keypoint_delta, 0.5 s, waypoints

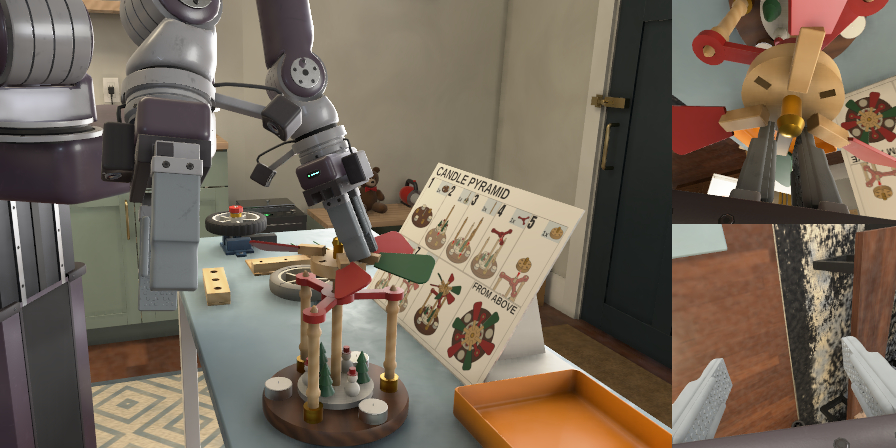R -118 156 413, 6 87 -49, 35 -48 -81, 94. L 36 228 752, 38 91 -16, 39 0 92, 18. Base. Camera 459, 1 26 97, 100 -2 0

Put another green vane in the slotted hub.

R500500500498502503501498496 L499466520493502505499501503 B500500500
